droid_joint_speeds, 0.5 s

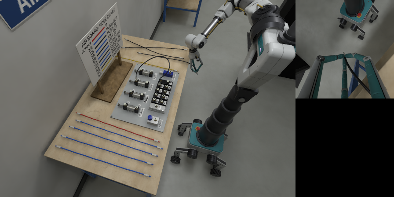R joints 54 75 -102 121 71 -68 50, 247 -376 795, -33 1 -94, 94 1 -33, 4, tips 0 -7 200, 7 4 200, -8 4 200. Torso joints 491. Base. Camera 331 692 1841, 17 -53 -83, -95 -30 -1

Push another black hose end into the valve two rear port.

[0.29, 0.41, 0.38, 0.48, 0.28, -0.28, -0.66, 1.00, 0.000, 0.000, 0.000, 0.000, 0.000, 0.000, 0.000, 0.000, 0.000, 0.000, 0.000, 0.000, 0.000]
